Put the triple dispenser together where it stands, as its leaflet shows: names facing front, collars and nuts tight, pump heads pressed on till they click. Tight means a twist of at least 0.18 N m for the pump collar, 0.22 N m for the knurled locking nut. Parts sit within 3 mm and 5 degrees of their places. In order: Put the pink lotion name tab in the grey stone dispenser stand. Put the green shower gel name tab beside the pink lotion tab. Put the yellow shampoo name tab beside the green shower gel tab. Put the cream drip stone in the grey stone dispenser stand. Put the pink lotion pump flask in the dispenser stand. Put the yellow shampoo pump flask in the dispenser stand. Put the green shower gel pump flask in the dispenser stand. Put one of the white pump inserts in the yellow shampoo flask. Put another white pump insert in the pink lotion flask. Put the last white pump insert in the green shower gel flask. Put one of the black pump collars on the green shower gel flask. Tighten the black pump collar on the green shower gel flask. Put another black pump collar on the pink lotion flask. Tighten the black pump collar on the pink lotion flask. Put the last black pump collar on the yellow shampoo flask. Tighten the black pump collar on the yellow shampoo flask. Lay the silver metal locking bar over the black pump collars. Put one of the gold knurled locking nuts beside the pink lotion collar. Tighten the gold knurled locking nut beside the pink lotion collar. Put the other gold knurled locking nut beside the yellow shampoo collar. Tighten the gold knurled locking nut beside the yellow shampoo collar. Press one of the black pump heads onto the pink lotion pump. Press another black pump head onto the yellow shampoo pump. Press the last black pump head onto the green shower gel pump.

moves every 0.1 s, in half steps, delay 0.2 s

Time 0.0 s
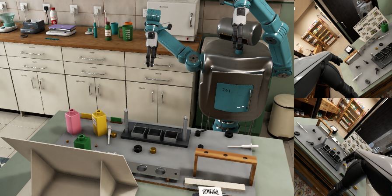C528 R508636609500600500481500402096t515488623i521606624m504606625e512622696 L595599565500600500519500598096t515512623i521394624m504394625e651601600

hold
R501494501e492504497 L500494503
R501480504e480502494 L501480504e498484510
R500464506e475490491 L501462507e494470517
R500452503499500501500e478474491 L500450506499500501500e485460528
R501444501e483464488 L500442503e466458557
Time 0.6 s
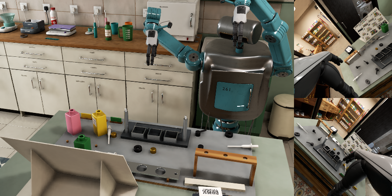C528 R508632609500600500481500402096t515488623i521606624m504606625e509621695 L595595566500600500519500598096t515512623i521394624m504394625e650597603

R500452500e487464493 L499452499e467462556
R499460499e490464495 L499460499e476462547
R500460497e492462497 L500458497499500499500e488460531
R500458497e493458496 L500456500e497458520
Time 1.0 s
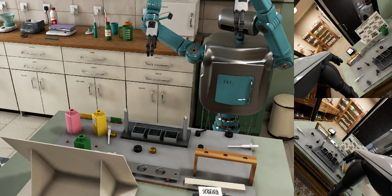C528 R508621610499600499481499402096t515488623i521606624m504606625e506613693 L595584566499600500520500598096t515512623i521394624m504394625e644588613

R500462497e490462495 L501454507497500500500e502456514
R499474496501500499500e490470495 L501460510e510460499
R499490496e490488493 L500478508e510478493
Re494502494 Le503496497
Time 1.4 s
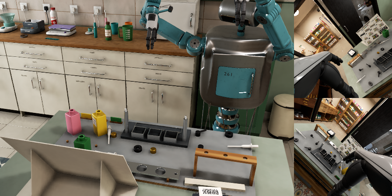C528 R508613609500600500481500402096t515488623i521606624m504606625e504605693 L595575568500600498520502598096t515512623i521394624m504394625e645579616

R500500497
hold
hold
hold
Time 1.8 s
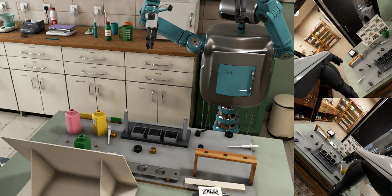C528 R508613609500600500481500402096t515488623i521606624m504606625e503605692 L595574568500600498520502598096t515512623i521394624m504394625e645578616

B502496500
B506488499
B510479498
L493502498 B514470497
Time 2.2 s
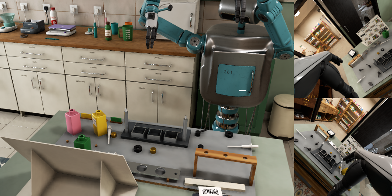C528 R506613608500600500481500402096t515488623i521606624m504606625e501605691 L593574567499600498520502598096t515512623i521394624m504394625e643578615

B517462497
B520455497
B523450496
B525445495
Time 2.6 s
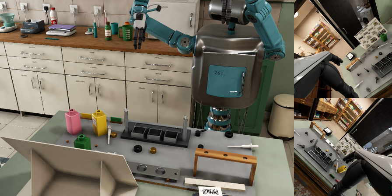C528 R488613605500600500480500402096t515488623i521606624m504606625e484605688 L575574564499600498521502598096t515512623i521394624m504394625e625578611

B527442495
B527441495
B527441495
B527442495
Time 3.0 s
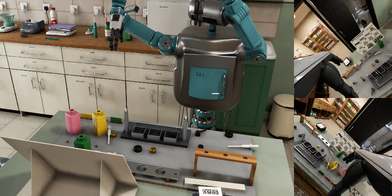C528 R458613601500600500479500402096t515488623i521606624m504606625e456605684 L545574558500600498522502597096t515512623i521394624m504394625e596578604

B526444495
B524448496
B521454496
B518460497
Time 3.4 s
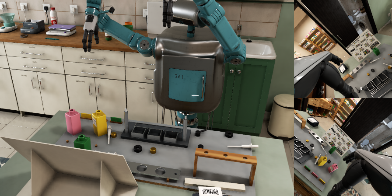C528 R430613597500600500477500403096t515488623i521606624m504606625e429605680 L516574553500600498524502597096t515512623i521394624m504394625e568578598

B515467497
B511475498
B507484499
B503493500
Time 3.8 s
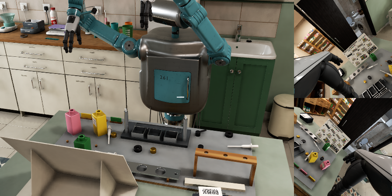C528 R413614595500600500476500403096t515488623i521606624m504606625e413605678 L498574550500600498524502597096t515512623i521394624m504394625e551578595

hold
hold
hold
hold
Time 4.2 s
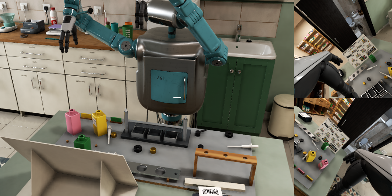C528 R412613595500600500476500403096t515488623i521606624m504606625e411605678 L497574550499600498524502597096t515512623i521394624m504394625e549578595

hold
hold
E501500
E514506
E542517
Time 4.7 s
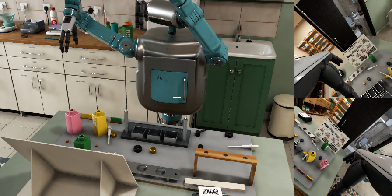C528 R412613595500600500476500403096t515488623i521606624m504606625e411605678 L497574550500600498524502597096t515512623i521394624m504394625e549578595

E574529
E596538
E600539
E583533
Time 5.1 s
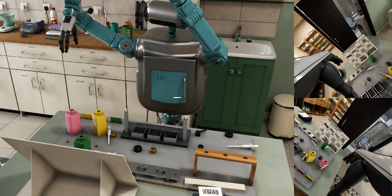C528 R411613595500600500476500403096t515488623i521606624m504606625e411605678 L497574550500600498524502597096t515512623i521394624m504394625e549578595

E551520
hold
hold
hold
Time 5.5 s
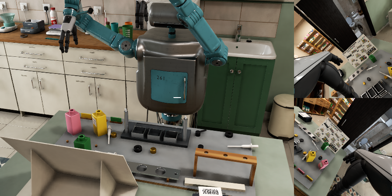C528 R411613595500600500476500403096t515488623i521606624m504606625e411605678 L497574550500600498524502597096t515512623i521394624m504394625e549578595

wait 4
Ri499500500m500491500
Ri497500500m500470494
Ri495500500m501448474
Ri495500500m502450454
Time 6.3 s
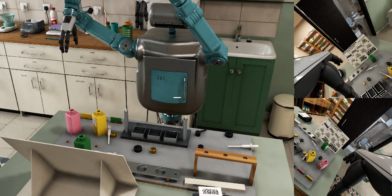C528 R411613595500600500476500403096t515488623i521606624m504600625e411605678 L497574550500600498524502597096t515512623i521394624m504394625e549578595

Rm502472458
Rm501491476
hold
hold
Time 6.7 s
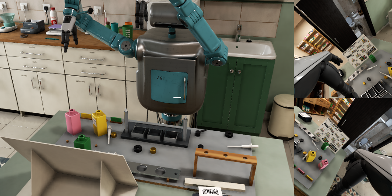C528 R411613595500600500476500403072t515488623i515605624m506544578e411605678 L497574550500600498524502597096t515512623i521394624m504394625e549578595

Rm500500499
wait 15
R500502500i500498501 L500498500
R504510499500494500500t500506502i500489502 L508500498499502502500e537496458
R508518498500490502500t500511501i500483501 L515512496500504500500e566496427
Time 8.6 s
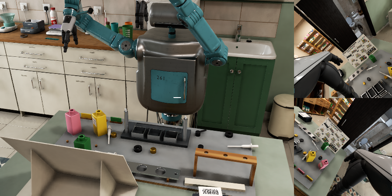C528 R411613595500600500476500403072t515488623i515605624m506544574e411605678 L497574550499600498525502597096t515512623i521394624m504394625e549578596

R515532492500482502500t500511501 L533532485501506498500e584500417
R518546491499474502500t500511500i500497500 L546538484502510500500e597504419
R520556491499468502500t500510500i500497500 L556544486502514500500e604506430
R528570489501462504500t500507501i501488500m500500499e487548497 L568550483502516500500e616508444
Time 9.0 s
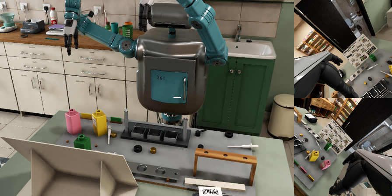C528 R414620594499600499489499401051t515501625i515589625m506544574e407613676 L503579548499600497529503596096t515512623i521394624m504394625e566578579

R533582485501454506500t500501500i500499500m501500500e504520522 L577558478502518500500e625510456
R536592487500448506500t500501500i500498500m500500501e509508527 L587564478504520499500e628522461
R540602486499444504500t500501499i500503500m500500501 L591570477504522499500e624542460
R541608481497442505500i500501500 L592574472502524500500e618560461
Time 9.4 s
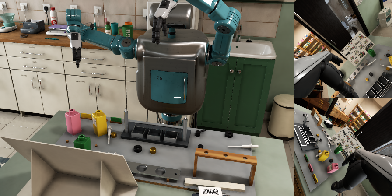C528 R421637591495600498523499403043t515506625i515585626m507544574e406620678 L519591544499600498542502591096t515512623i521394624m504394625e592581569

R541608481497440505500 L596574471502524500500e614570471
R541608483497440505500 L596572473502524500500e610574484
R541608483495440505500 L596572473502524500500e604576496
R541608483495440505500 L594574474502522500500e598586502
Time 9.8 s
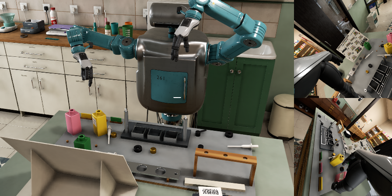C528 R430660587493600493563499422042t515508624i515585626m506544575e405624677 L540607538499600499557501582096t515512623i521394624m504394625e618595562

R539606484495440503500 L596574473501522498500e590582514
R535598485495444503500 L596574473501524498500
R532586488495450503500 L594572474502524500500
R525564492497464503500 L596572473500522500500
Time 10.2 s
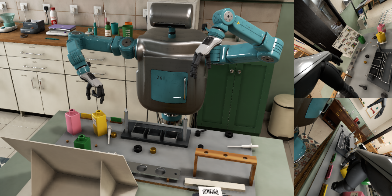C528 R438683583495599487590499456042t515507624i515586626m506544575e401632666 L560623532500600499571501571096t515512623i521394624m504394625e638613566

R517540494497478503500 L596574471500522498500
R507520496499488502500 L591568475501522498500
R502508500 L579560478502520500500
R500502500 L560546483500514500500
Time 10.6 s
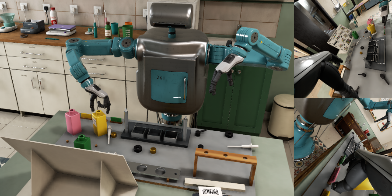C528 R442693581496599483597500475042t515507624i515586626m506544575e400638660 L581639527500600500582500558096t515512623i521394624m504394625e652625576

R500500500500500500500 L540530488500510500500
L521516495
hold
L500500500500500498500
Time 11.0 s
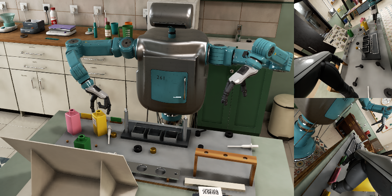C528 R442693581496599483597500475042t515507624i515586626m506544575e400638660 L590646524499600500586500551096t515512623i521394624m504394625e656629581

hold
hold
R498506500
R498516499
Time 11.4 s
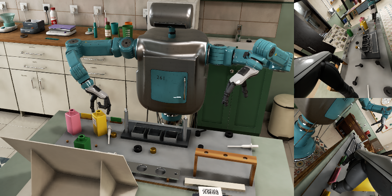C528 R442693581496599483597500475042t515507624i515586626m506544575e400638660 L590646524500600500586500551096t515512623i521394624m504394625e656629581

R498524499
R497526497
R498520499
hold
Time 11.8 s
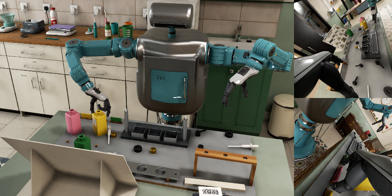C528 R442698581496599484597500475042t515508624i515586626m506544575e400639659 L590646524500600500586500551096t515512623i521394624m504394625e656629581

hold
Rt500501500
Rt500505500i500495500
R500502500
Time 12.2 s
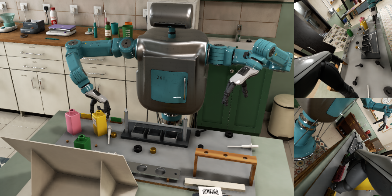C528 R442699581496599484597500475042t515508624i515586626m506544575e400639659 L590646524500600500586500551096t515512623i521394624m504394625e656629581

Rt500505500
Rt500504500i500501500
Rt500504500i500501500
Rt500503500
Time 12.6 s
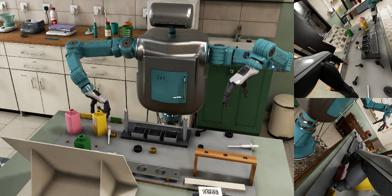C528 R442699581496599483597500475035t515513624i515583626m506544575e400639659 L590646524500600500586500551096t515512623i521394624m504394625e656629581

R500496500t500501500i500498500m500500499
R500492498t500504500i500493500m500500498
R500484498t501510499i501487499m500500497
R502476500t501513498i501485498m500500497
R509466502t501514498i501486498m500500497
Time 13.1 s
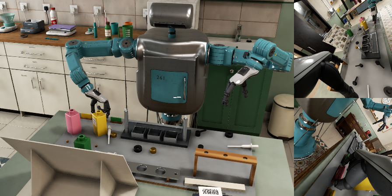C528 R442698581496599484597500475029t515517624i516580626m506544573e400639659 L590646524500600500586500551096t515512623i521394624m504394625e656629581

R520458505506502499500t500508499i500491499m500500497
R542450504512502499500t500505499i500494499m500500497
R566448500518500497500t500503499i500497499m500500497
R585456484522500496500t500501500i500499500m500500497
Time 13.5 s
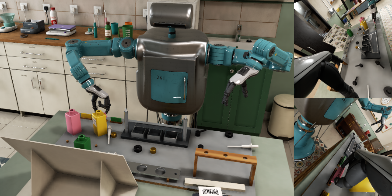C528 R445690581496599486597500474023t516521624i516574625m506544569e400639657 L590646524500600500586500551096t515512623i521394624m504394625e656629581

R599468468526500495500
R605486450526500497500t499500500i500501500m500500501
R605502434526502497500m500500503
R598518423526502497500t500498500i499500500m500500503e563534360
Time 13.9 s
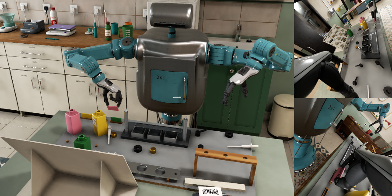C528 R464682578498600503597503475023t516521624i515575625m506544566e403650633 L590646524500600500586500551096t515512623i521394624m504394625e656629581

R589530419526500495500t500496500i500501500m500500506e572524376
R575536421522500496500i500501500
R560538427518502497500m500500504
R540532446512502497500
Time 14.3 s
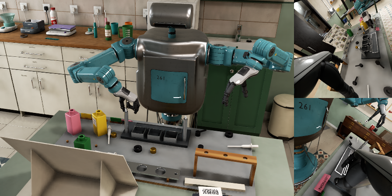C528 R485686562500597523597506475026t515519624i515575625m506543572e419656605 L590646524500600500586500551096t515512623i521394624m504394625e656629581

R523522467506500499500
R509510485502500500500
hold
R498502499
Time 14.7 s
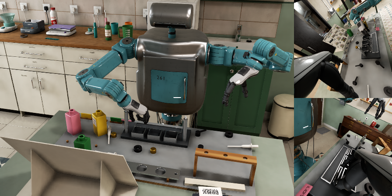C528 R493691553501595532597507476028t515517624i515576625m506543574e427658597 L590646524500600500586500551096t515512623i521394624m504394625e656629581

hold
hold
R500500500
hold
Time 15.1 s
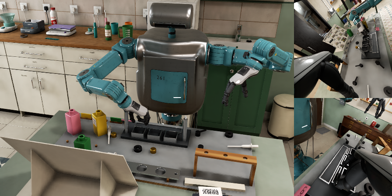C528 R492691552501595531597507475028t515517624i515576625m506543574e427658597 L590646524500600500586500551096t515512623i521394624m504394625e656629581

hold
R494494508498500499500t500494500i500506500
R486490518496500499500t500491500i500510500
R475486533492500500500i500508500
R463486549487500499500
R452494562485498498500
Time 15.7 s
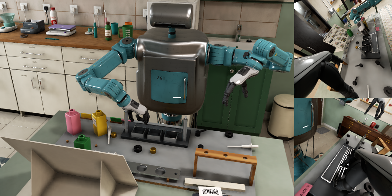C528 R490690555501596529597506475038t515511624i515584625m506543574e423658602 L590646524500600500586500551096t515512623i521394624m504394625e656629581

R448508569483498498500
R452522562483498498500
R461532549487498499500
R475528533492500500500
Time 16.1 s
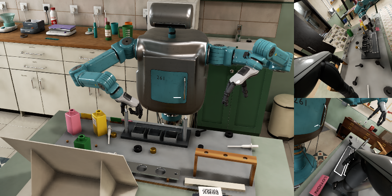C528 R480690568502599517597502475041t515509624i515585625m506543574e410658620 L590646524500600500586500551096t515512623i521394624m504394625e656629581

R487520520496500499500
R494510508
hold
hold
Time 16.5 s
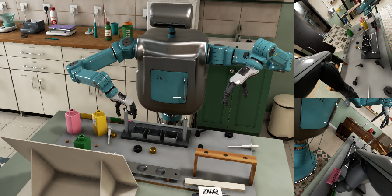C528 R475695574503599511597500475041t515508624i515585625m506543574e407658628 L590646524500600500586500551096t515512623i521394624m504394625e656629581

R500500500
hold
hold
R500512502
R500524502
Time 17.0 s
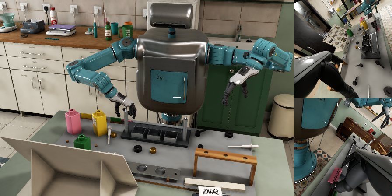C528 R475696574503599511597500476041t515508624i515585625m506543574e407658628 L590646524500600500586500551096t515512623i521394624m504394625e656629581

R500528502498500500500
R500526502
R500516502
hold
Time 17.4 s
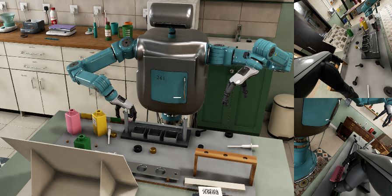C528 R475701574503599510597500476041t515508624i515585625m506543574e407660629 L590646524500600500586500551096t515512623i521394624m504394625e656629581

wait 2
Rt500506500i500494500
R500502500
Rt500506500i500495500
Rt500500501i500499500
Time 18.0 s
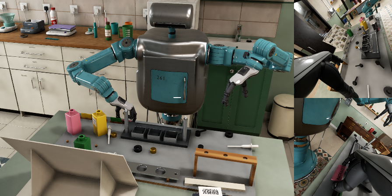C528 R475702574503599510597500476035t515512624i515581625m506543574e407660629 L590646524500600500586500551096t515512623i521394624m504394625e656629581

Rt500505500i500494500m500500499
Rt501511499i501488499m500500497
R500494500t501515498i501485498
R500486500m500500497
R500472500t501515498i502484498m500500497e495482495
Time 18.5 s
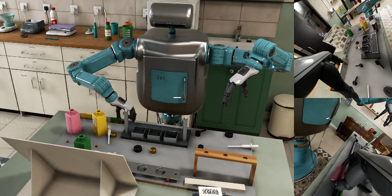C528 R475701574503599510597500476033t515514624i515580625m506544572e407660629 L590646524500600500586500551096t515512623i521394624m504394625e656629581

R501460498m500500497
R508454492495500503500m500500497
R520460480487498505500
R540476461476498510500m500500497
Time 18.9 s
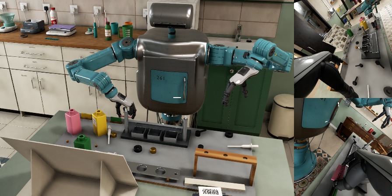C528 R476694573501600508597501476033t515514624i516579625m506544568e407657627 L590646524500600500586500551096t515512623i521394624m504394625e656629581

R555492442465500515500
R564506436457500517500m500500497
R563512439459498517500
R548510453468498512500
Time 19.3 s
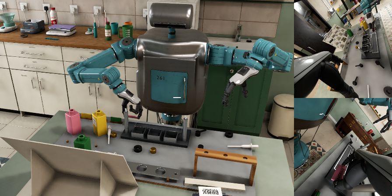C528 R486691562491598485597505476033t515514624i516579625m506544565e412658616 L590646524500600500586500551096t515512623i521394624m504394625e656629581

R529508470479500507500i500485498m500501499
R513504486488500503500
hold
hold
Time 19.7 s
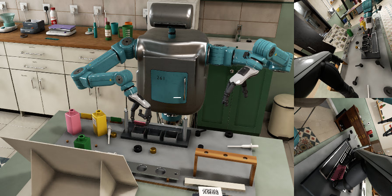C528 R493693554485594469597507475033t515514624i515579625m506544563e417661610 L590646524500600500586500551096t515512623i521394624m504394625e656629581

R500502500
hold
hold
hold
R501502498502498501500
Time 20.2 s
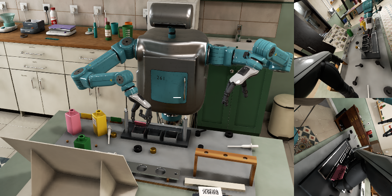C528 R493693554486594468597506475033t515514624i514579625m506545563e417661610 L590646524500600500586500551096t515512623i521394624m504394625e656629581

R502506493
R502506491
R502506493
R504506493
R505506495498500500500
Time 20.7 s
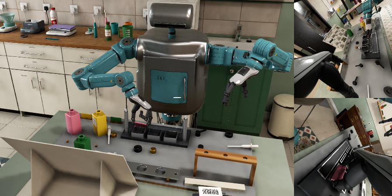C528 R494694553485594469597507476033t515514624i514579625m506545563e418662609 L590646524500600500586500551096t515512623i521394624m504394625e656629581

R504506501485498504500
R502504508470498506500
R502504514462498506500
R502506514460498506500
